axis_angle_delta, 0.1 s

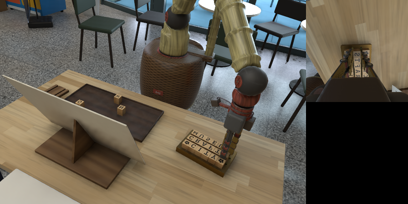R 619 430 63, 0 0 -100, 98 -19 0, 25. Base. Camera 1265 405 668, -75 -30 -59, -42 90 7

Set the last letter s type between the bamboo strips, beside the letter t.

position: 0.0 0.0 0.0; rotation: 0.70 -0.71 0.07 0.1; gripper: 4.0
